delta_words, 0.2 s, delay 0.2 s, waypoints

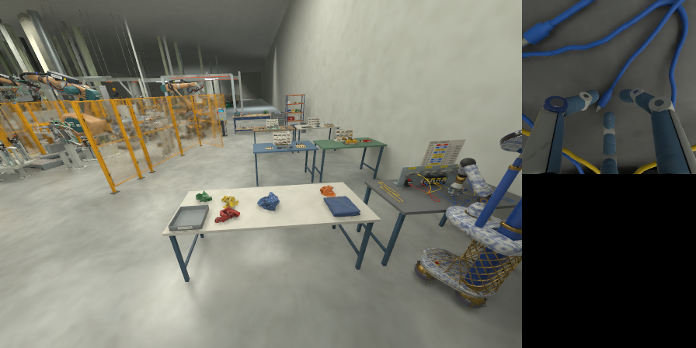R 2078 1121 1647, 0 100 0, -84 0 54, 35, tips 0 -26 146, 23 13 146, -22 13 146. Base. Camera 1149, -2 43 90, 100 4 0

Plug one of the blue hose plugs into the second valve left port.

R down 18 ccw 1 open 1t500500500i500500500m499500501 B500500500
